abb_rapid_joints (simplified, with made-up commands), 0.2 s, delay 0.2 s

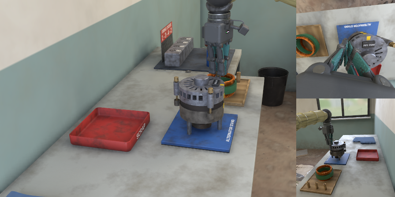R joints 116 46 79 108 110 93 -78, 685 -172 945, 0 0 -100, 66 75 0, 3. Torso joints 431. Camera 893 836 1318, 1 -91 -41, -100 2 -6
MoveAbsJ [116.1,46.3,79.4,108.0,109.6,92.5,-77.9], v10, fine, tool0;
g_MoveTo 3.2;
Set_torso [431.3];

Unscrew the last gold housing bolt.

MoveAbsJ [113.9,46.4,82.6,107.9,108.2,94.4,-110.8], v80, fine, tool0;
g_MoveTo 0.0;
